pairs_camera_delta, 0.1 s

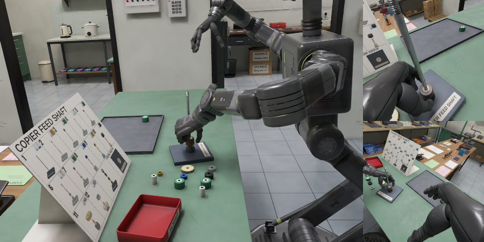R 117 -308 1367, 18 98 -5, -95 16 -28, 96, tips 15 -12 123, 21 106 124, 4 106 125, -13 107 122, -28 104 102. L 28 66 1169, 14 70 70, 98 3 -22, 26, tips 15 -19 124, 15 -75 125, 6 -43 74, -10 -40 66, -22 -39 60. Base. Camera 540, -6 -93 -35

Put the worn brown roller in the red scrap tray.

R: position x=+0 y=+0 z=+0 rotation rx=+0.0 ry=+0.0 rz=+0.1 | L: position x=+0 y=+0 z=+1 rotation rx=+0.1 ry=+0.0 rz=+0.0 thumb thumb_x=+0 thumb_y=-1 thumb_z=+0 index index_x=+0 index_y=+1 index_z=+0 middle middle_x=+0 middle_y=+0 middle_z=+0 ring ring_x=+0 ring_y=+0 ring_z=+0 little little_x=+0 little_y=+0 little_z=+0 | base forward=+0 left=+0 turn_left=+0.0
